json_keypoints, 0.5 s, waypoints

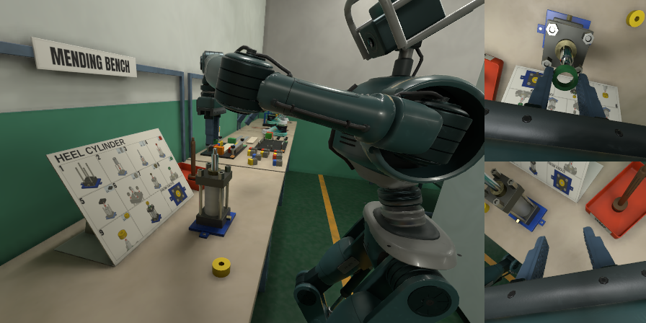R 468 -241 309, 45 45 -77, 71 -71 0, 49. L 499 30 282, 0 1 -100, 1 100 1, 33. Base. Camera 255 674 430, 22 -93 -30, -97 -24 5
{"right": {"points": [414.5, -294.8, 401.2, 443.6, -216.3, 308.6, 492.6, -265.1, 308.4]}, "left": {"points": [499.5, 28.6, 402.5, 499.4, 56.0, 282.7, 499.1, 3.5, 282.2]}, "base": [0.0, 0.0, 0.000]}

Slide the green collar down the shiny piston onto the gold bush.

{"left": {"points": [488.8, 28.3, 365.8, 488.3, 39.4, 245.9, 488.2, 19.4, 245.8]}, "base": [-0.1, 0.0, 0.000]}
